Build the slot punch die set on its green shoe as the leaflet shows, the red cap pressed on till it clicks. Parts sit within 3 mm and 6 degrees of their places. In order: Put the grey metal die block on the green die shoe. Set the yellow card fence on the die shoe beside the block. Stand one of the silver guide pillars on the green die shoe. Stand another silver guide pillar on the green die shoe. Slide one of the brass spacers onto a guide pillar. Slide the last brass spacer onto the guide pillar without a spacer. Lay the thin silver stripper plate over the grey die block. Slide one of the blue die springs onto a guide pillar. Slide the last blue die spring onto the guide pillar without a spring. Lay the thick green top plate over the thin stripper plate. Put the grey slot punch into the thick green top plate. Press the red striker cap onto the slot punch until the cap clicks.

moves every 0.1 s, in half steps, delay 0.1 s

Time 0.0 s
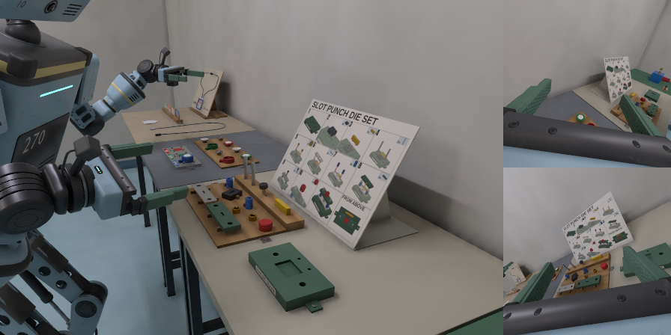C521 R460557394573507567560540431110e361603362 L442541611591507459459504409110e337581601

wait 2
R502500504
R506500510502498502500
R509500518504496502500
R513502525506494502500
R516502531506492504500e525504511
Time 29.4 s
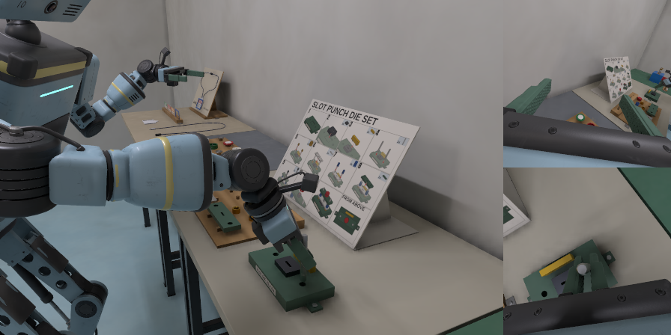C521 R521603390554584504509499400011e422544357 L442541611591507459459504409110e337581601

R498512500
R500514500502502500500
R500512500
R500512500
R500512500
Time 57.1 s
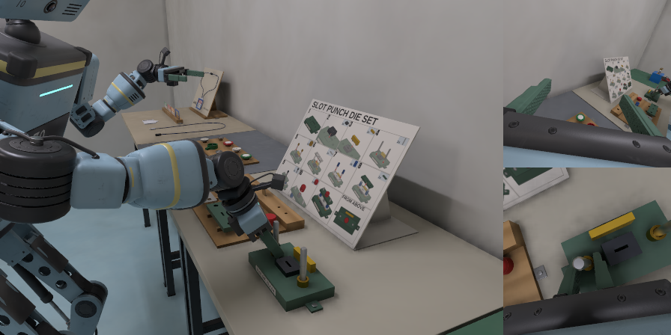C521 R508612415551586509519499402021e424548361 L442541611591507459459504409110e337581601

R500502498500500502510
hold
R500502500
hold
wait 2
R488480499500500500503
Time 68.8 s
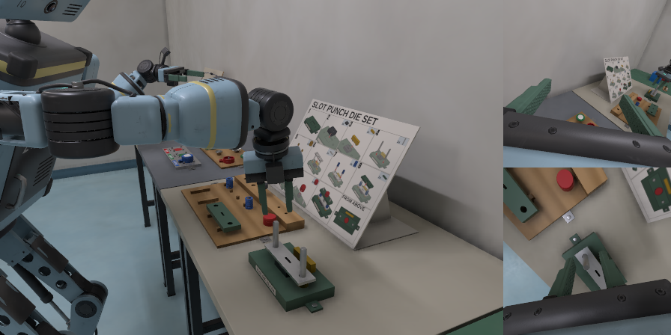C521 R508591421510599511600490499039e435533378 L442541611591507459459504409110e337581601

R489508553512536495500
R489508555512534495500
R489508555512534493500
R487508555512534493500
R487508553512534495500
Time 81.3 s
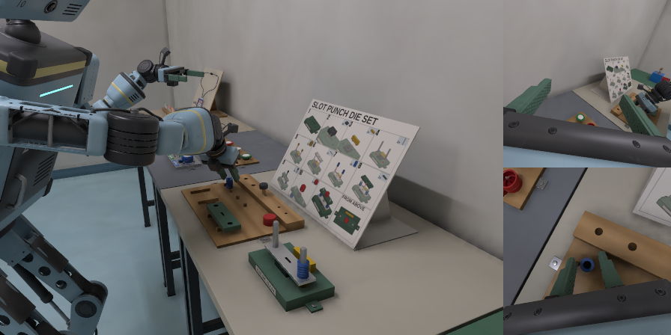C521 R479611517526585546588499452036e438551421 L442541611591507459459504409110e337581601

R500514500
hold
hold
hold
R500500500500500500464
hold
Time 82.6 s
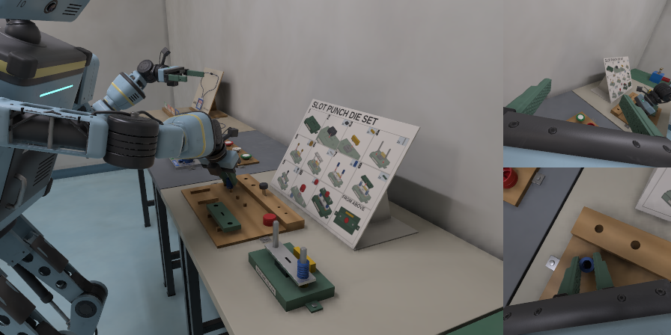C521 R479613517526585546588499452021e437551421 L442542611591507459459504409110e337581601

R510452461500508500500
R523456433500514500500
R529468408500518500500
R533478394500520500500
R533478392500522500500
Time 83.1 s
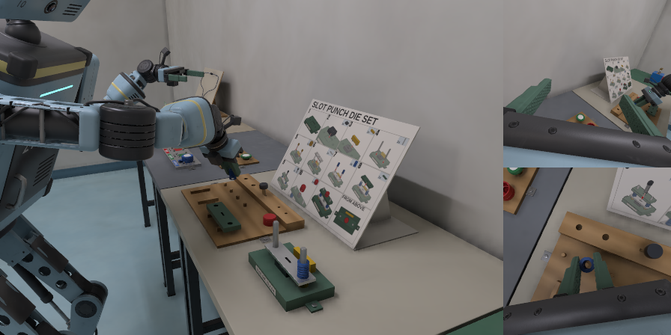C521 R483602504530585543583499444021e440544408 L442541611591506459459504409110e337581601

R533478392500522502500e492478418
R533478392498522502500
R533478392498522500500
R533478394500522500500
R533478392500522500500
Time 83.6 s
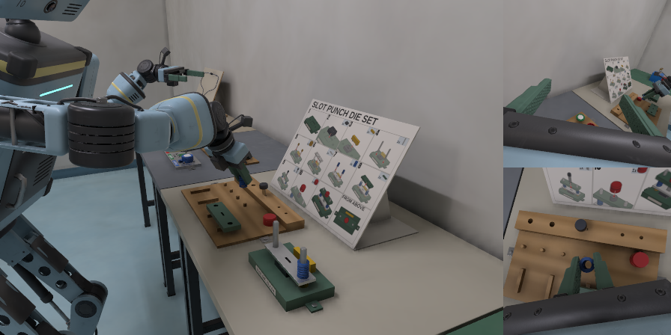C521 R491596474538585536570499428021e437540386 L442541611591507459459504409110e337581601

R533478392500522500500e475482433
R533478392500522500500e473480437
R533478392498522500500
R533478392498522500500
R533476392500522500500
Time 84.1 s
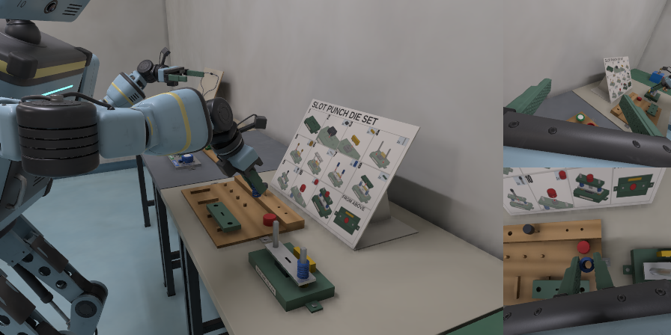C521 R500590445545585527553499415021e430536368 L442541611591507459459504409110e337581601

R533478392500522500500
R531482396500522500500e474488463
R524496419500516500500
R514518455500508500500
R505528484498504500500
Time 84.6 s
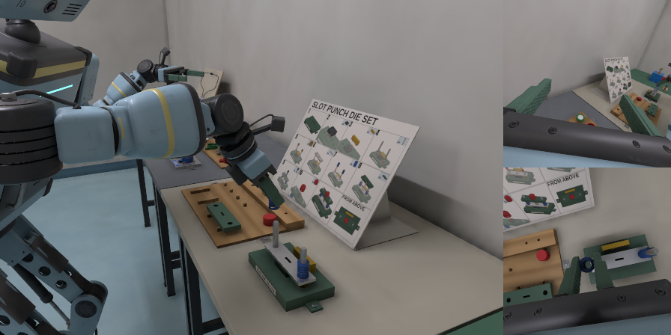C521 R508585418549585519536499407021e423534357 L442541611591506459459504409110e337581601

hold
hold
hold
hold
R500506502502500500500
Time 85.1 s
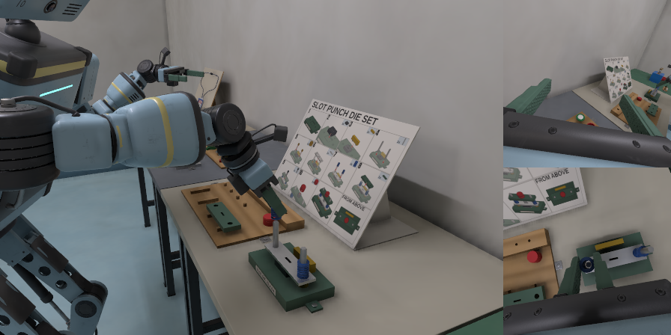C521 R509589415550585517535499406021e423535357 L442541611591507459459504409110e337581601

R498510502
R498512502502500498500
R500514502
R500522500
R500528500
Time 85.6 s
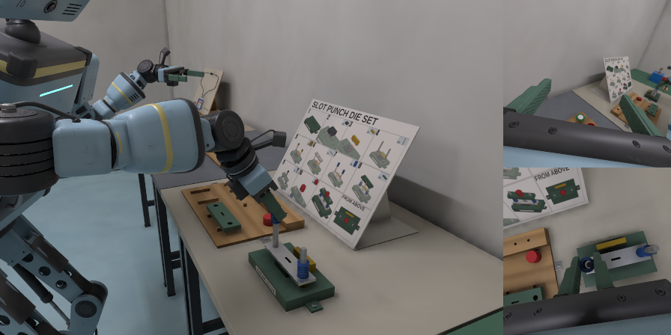C521 R509592416550584518535499406021e422537357 L442541611591507459459504409110e337581601

R500536500
R500542500
R500544500
R500540500
R500530498
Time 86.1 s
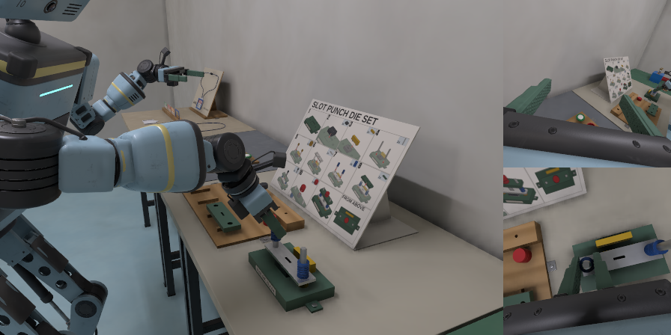C521 R509602416550585518535499406021e423541358 L442541611591507459459504409110e337581601

R500518500
R500508500
hold
hold
R500502500500500500510
hold
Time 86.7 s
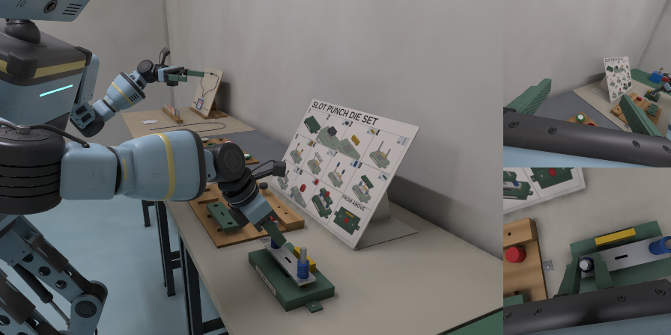C521 R509606416550584518535499406021e423543358 L442541611591507459459504409110e337581601

hold
R500500500
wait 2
R488478495500500500527e493484488
R474456491e485468475
R464444494500508502500e483470475
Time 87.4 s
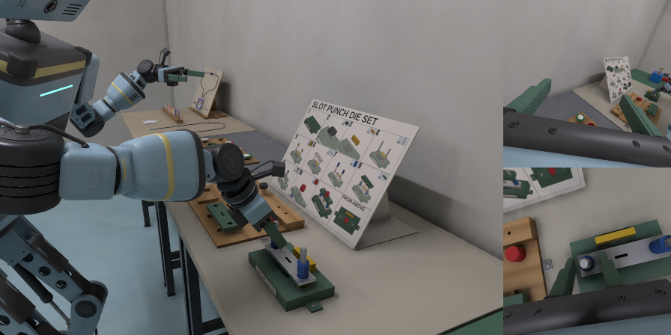C521 R508605416550584518535499406045e422542357 L443542611591507459459504409110e337581601

R460452504500516502500e487478483
R469468518500524502500
R475494529502532504500
R480504537502538504500
R480508539502538504500
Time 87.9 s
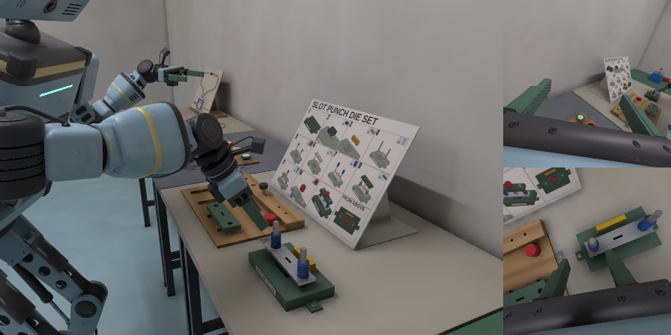C521 R499595418552585510518501402058e421537355 L442541611591507459459504409110e337581601

R480508539502538504500
R480508537500538504500
R480508537500538504500
R480510537502538504500
R480510537502538504500e527502549
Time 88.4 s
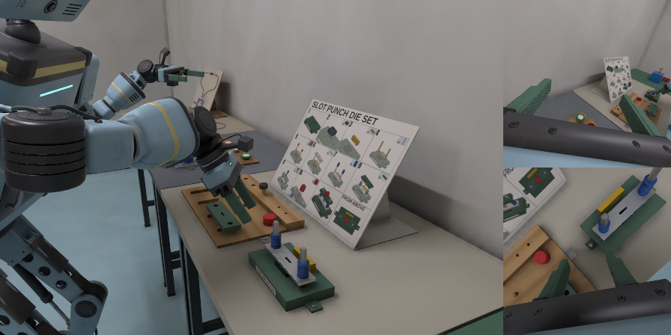C521 R493597428549587493482502402058e428539366 L442541611591507459459504409110e337581601

R480508537502538504500
R480506537502538504500
R478508539502538504500
R478510537500538504500
R478510537500536504500
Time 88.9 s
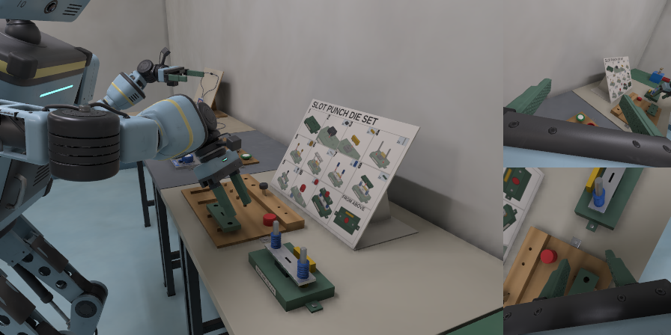C521 R488599439541588478448503415058e435541380 L442541611591507459459504409110e337581601

R478508539502536504500
R478506539502538504500
R476508539500538504500
R476510539500538504500
R476512539502536502500e507494554
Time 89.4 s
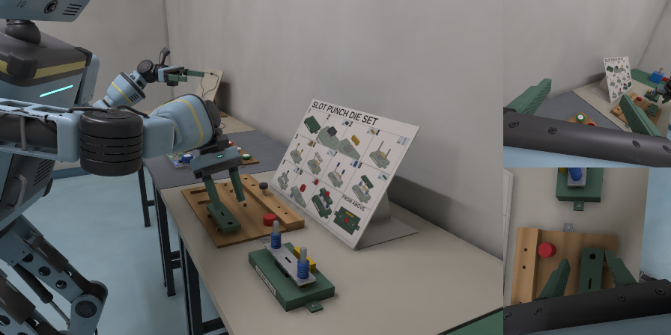C521 R482601449528590466422501438058e439545396 L442541611591507459459504409110e337581601

R478514537502534502500e504492548
R485524527502526502500e502504538
R491534514500514502500e497518520
R498522504
R500508500
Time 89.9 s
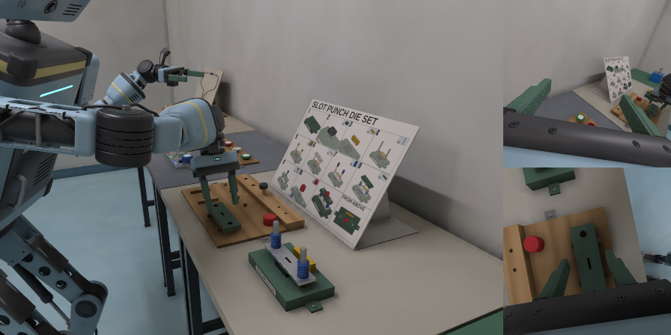C521 R477607457517591461408501461058e439547407 L442542611591507459459504409110e337581601

hold
hold
R500516500500500502500
R500530502
R500536502
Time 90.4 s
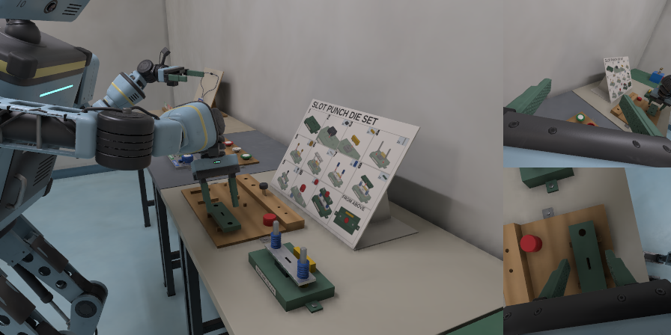C521 R477609457517591461408500461058e439548408 L442541611591507459459504409110e337581601

R500530502
R500518500
hold
hold
hold
R500500500500500500460
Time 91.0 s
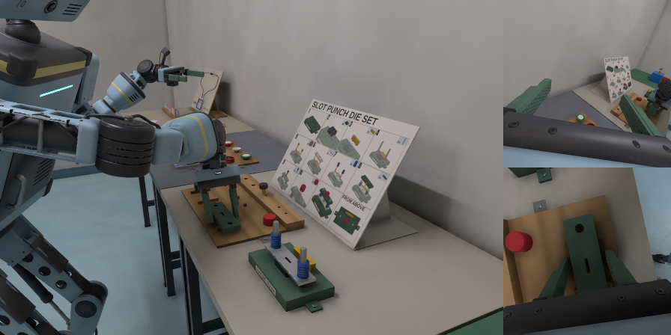C521 R477615457516591461408500461058e438551409 L442541611591507459459504409110e337581601

R500500500500500500460
R500500500500500500460
R500500500500500500490
R500486500500500500490
R500462500500500500490
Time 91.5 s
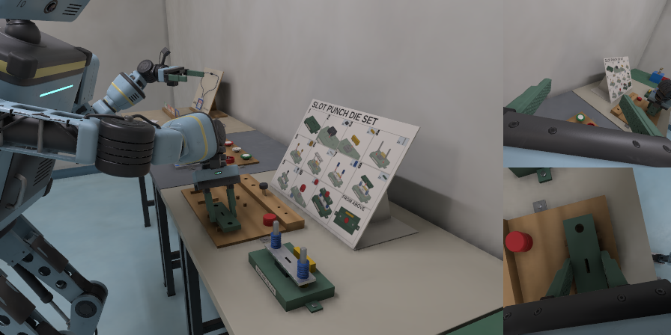C521 R477615457516591461408500461044e438551409 L442541611591507459459504409110e337581601

R502436500
R500420502e508454494
R505418490e509436490
R519422471e507424478
R535440446e500434460
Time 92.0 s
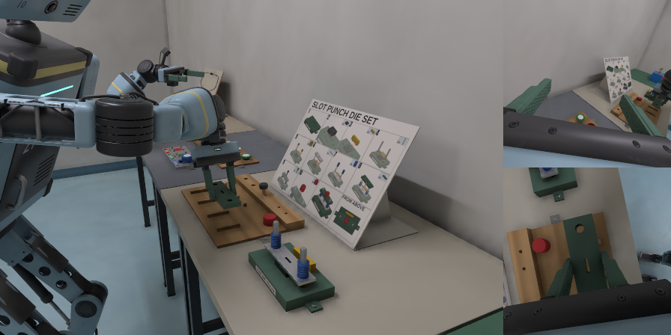C521 R478597456516591461408500461044e440541407 L442542611591507459459504409110e337581601

R550464423e495460448
R557482409e493482444
R559488405e491492444
R559488407e492492452
R559490407e492492460
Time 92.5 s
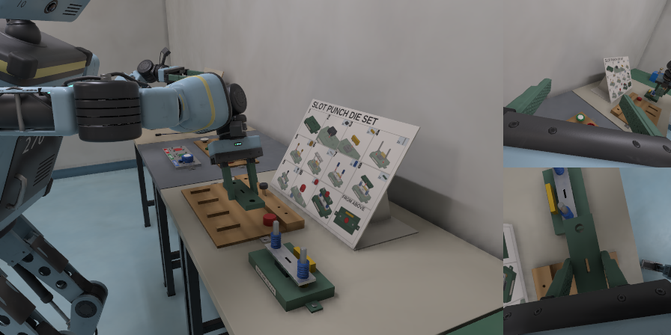C521 R492590433516591462408499461044e439532394 L443542611591507459459504409110e337581601

R561488407
R559488407
R557488407
R558492411
R545502432498500498500
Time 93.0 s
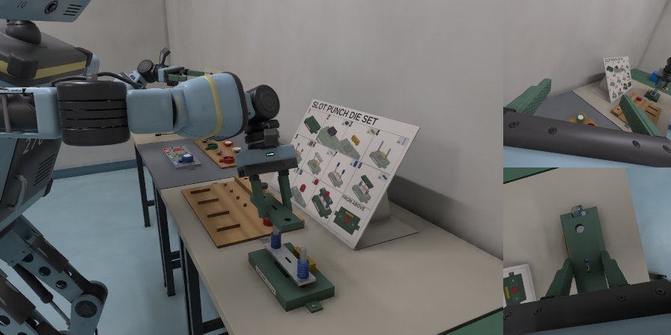C521 R508588408516591461408499461044e437531385 L443541611591507459459504409110e337581601

R524522465
R507524490
R500512500
hold
hold
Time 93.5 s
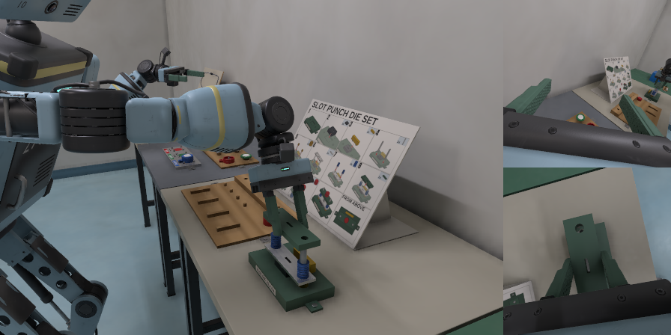C521 R513592400516591461408500461044e437534385 L443541611591507459459504409110e337581601

hold
hold
hold
R498496502
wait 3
R500502502
R500508502502500500500
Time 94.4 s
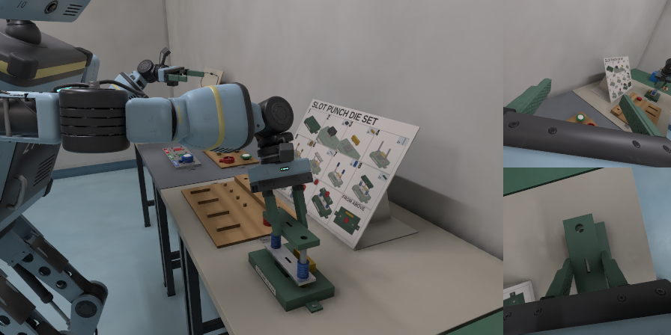C521 R513592401516591461408500461044e437534385 L443541611591507459459504409110e337581601

R498512502
R498512500
R498522500
R500532500
R500528502
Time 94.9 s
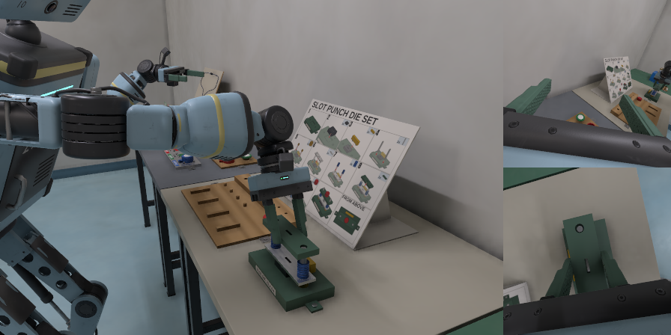C521 R513598401516591462408500461044e437536385 L443541611591507459459504409110e337581601

R500516502
hold
R498500500
hold
hold
R500500500500500500510
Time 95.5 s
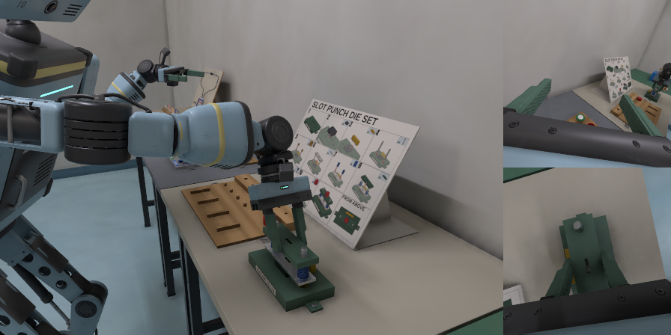C521 R513602401516591462408500461044e437538386 L443541611591507459459504409110e337581601

hold
hold
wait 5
R500502498
hold
hold
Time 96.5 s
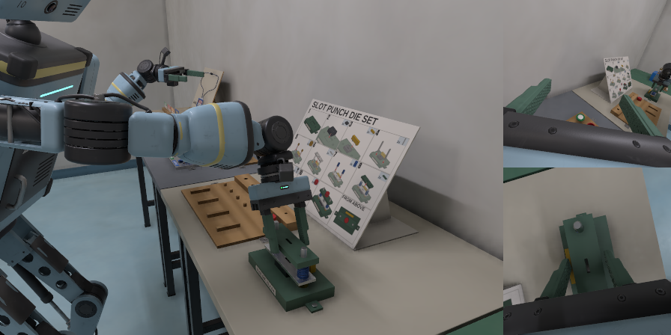C521 R513602401516591462408500461054e437538386 L442541611591507459459504409110e337581601

hold
R500476500
R500452502
R499440516500492498500
R498448536498482498500
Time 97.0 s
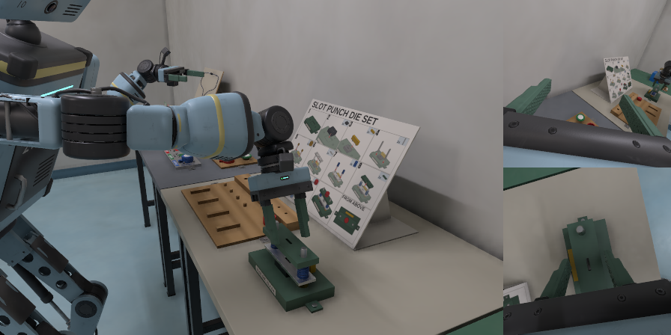C521 R513595401517591462408500460054e437536385 L442541611591507459459504409110e337581601

R497468552498474496500
R495490564498468496500
R495504568498464496500
R496504570498464496500
R494504570500464496500e503494510
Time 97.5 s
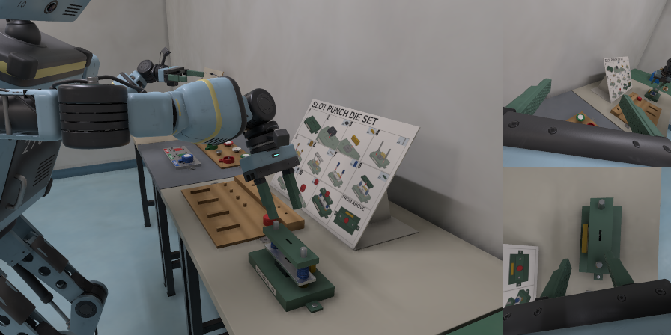C521 R512590417530589466423502436054e437532385 L442541611591507459459504409110e337581601

R496504572500464494500e503492512
R496504570498464494500
R494504570498464496500
R494502570498464496500
R494504570498466496500
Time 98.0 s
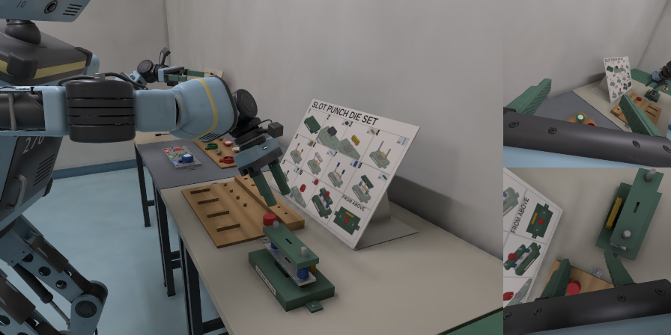C521 R510591436543587477449503414054e438531389 L442541611591507459459504409110e337581601

R494504572500466496500
R494504572500464494500
R494502572498464494500
R492504573498464496500
R494504572498464496500
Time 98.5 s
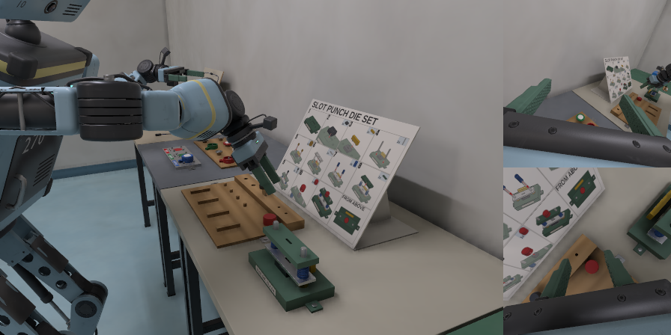C521 R509592456552585492480503402054e439532395 L442541611591507459459504409110e337581601

R492504571500464496500
R492504573500464496500e504498530
R492504573498464494500
R492502573498466494500
R492504571498466496500
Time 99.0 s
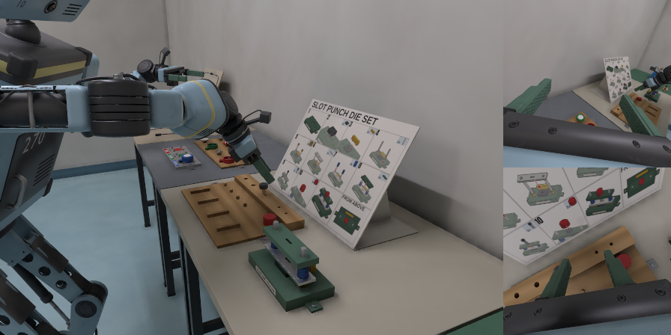C521 R507593475556583508514501401054e440533403 L442541611591507459459504409110e337581601

R492506571500464496500
R491512567500466496500
R492522544500478496500
R497530520500490498500
R500522506
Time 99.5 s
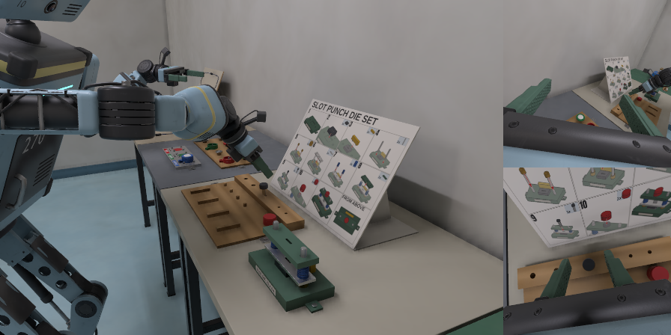C521 R504597491554581522539499408054e440537411 L442541611591507459459504409110e337581601

R500508500
hold
hold
R500516498500500500485
R502532498502502498500
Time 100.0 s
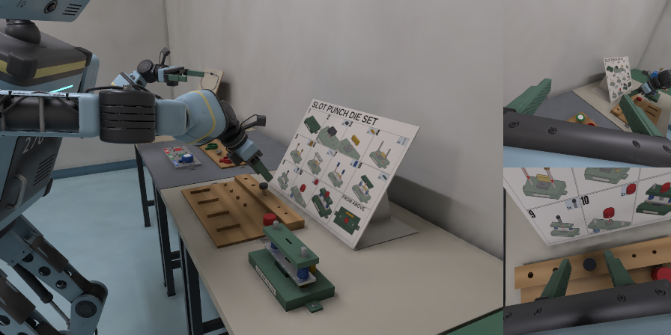C521 R504599491554581523540499408053e440538412 L442541611591507459459504409110e337581601

R502536500
R500530500
R500518500
R500506500
hold
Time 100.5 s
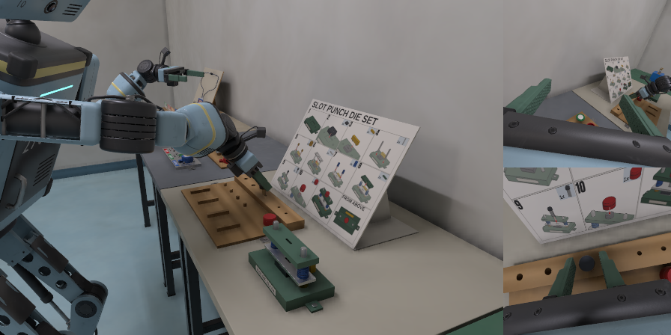C521 R505606491555580523539499408039e440543412 L442541611591507459459504409110e337581601

hold
R500500500500500500461
hold
hold
hold
hold
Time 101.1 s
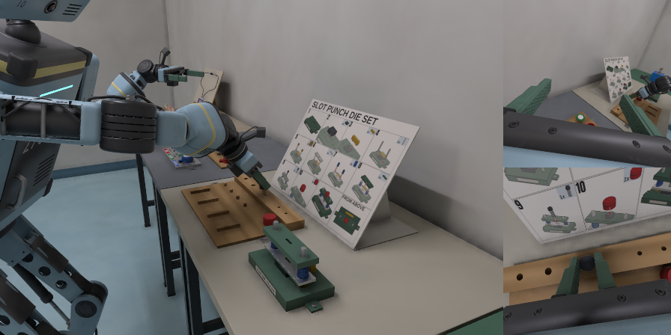C521 R505607491555580523539499408024e440543413 L442541611591507459459504409110e337581601

hold
R500488500
R500466500
R500444498e504462492
R500434496
R503434480
R506442452498500502500
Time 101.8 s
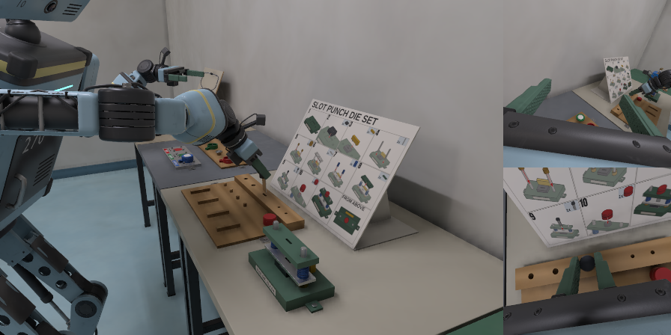C521 R505596491555580523539499408024e440536411 L442541611591506459459504409110e337581601

R508456421
R509472403500500502500
R511482395500500502500e485486409
R513484393498500502500e482484415
R512484391498500502500e478486419
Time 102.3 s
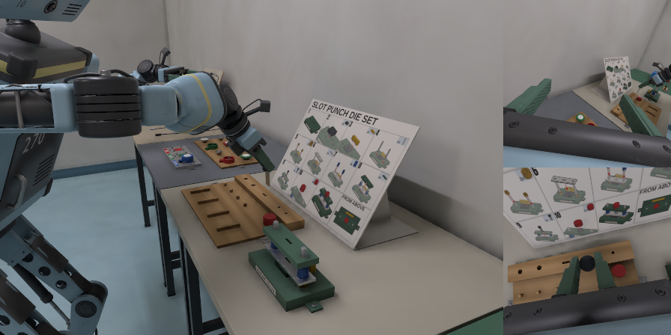C521 R507586470554581523539499408024e439530392 L442541611591507459459504409110e337581601

R512484391498500504500e474490423
R512482391e472492429
R511484393e471494433
R511484393498500502500
R512484391
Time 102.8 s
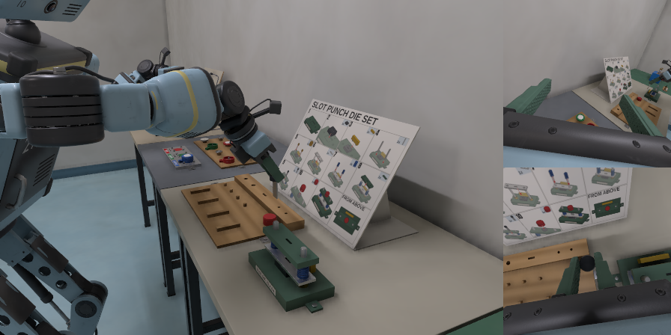C521 R510581441552583521539499408024e431527371 L442541611591506459459504409110e337581601

R512482391498502502500
R512484391
R511492399
R509510409498500502500e474504467
R507526436
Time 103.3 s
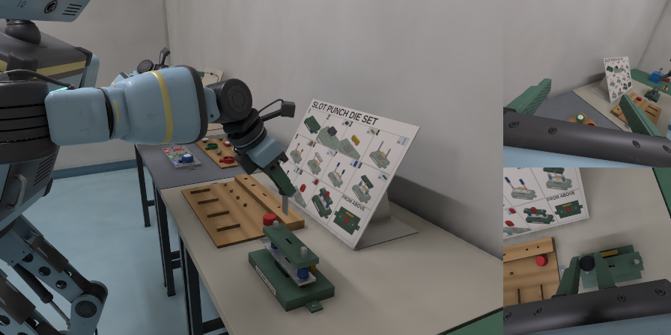C521 R513577412551584520539499408024e422528356 L442541611591506459459504409110e337581601

R504536470
R502532494
R500516500
hold
R500500500
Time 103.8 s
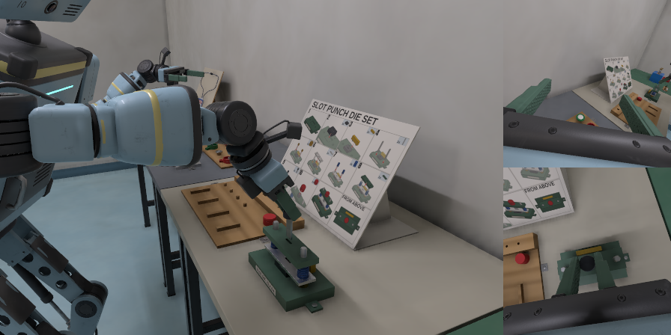C521 R514584403550584520539498408024e420530354 L443541611591507459459504409110e337581601

hold
R500502502
R498506502502500500500
R498510502
R500512500502500498500
R500512500
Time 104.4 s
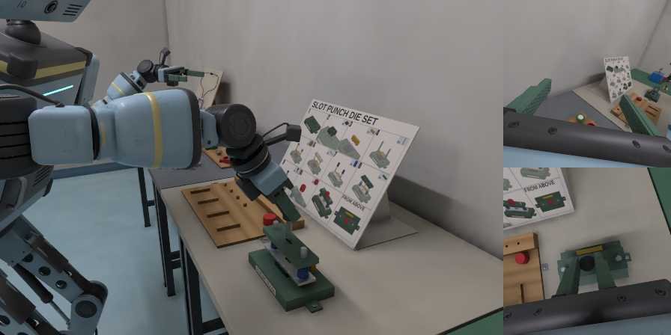C521 R514586403550584520539499408024e420531353 L442541611591507459459504409110e337581601

R500510500
R500506500
hold
hold
hold
